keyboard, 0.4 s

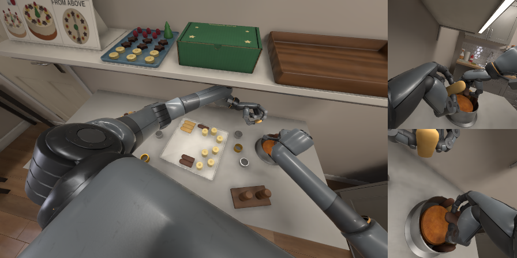R 423 576 293, 16 98 -7, 55 -3 83, 12, tips 17 26 108, 26 65 109, 6 44 70, -13 41 63. L 316 508 382, 44 51 -74, -90 30 -32, 12, tips 17 -25 108, 26 -65 109, 6 -44 71, -13 -40 63. Base. Head 30 56. Camera 660, 0 83 56, 100 0 0

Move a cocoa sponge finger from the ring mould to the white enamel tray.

R> a54 r14 s23 x2 L> x2
